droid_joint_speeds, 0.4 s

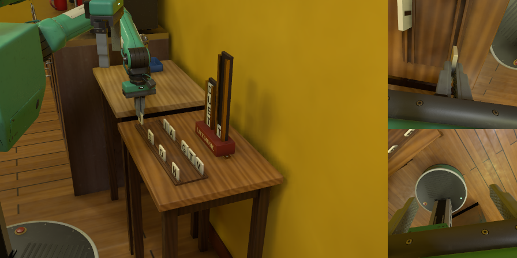R joints 151 41 -116 103 -44 99 -125, 456 -208 447, 0 0 -100, 0 -100 0, 110. L joints 113 61 -123 131 -90 73 4, 429 274 71, 0 0 -100, -89 -45 0, 5. Torso joints 498. Base. Camera 671 -1078 725, -3 88 -47, 100 4 2

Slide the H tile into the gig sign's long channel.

[0.00, 0.00, 0.00, 0.00, 0.00, 0.00, 0.00, 0.00, 0.28, -0.17, 0.20, -0.24, 0.47, 0.22, -0.17, 1.00, -0.001, 0.000, 0.000, 0.000]
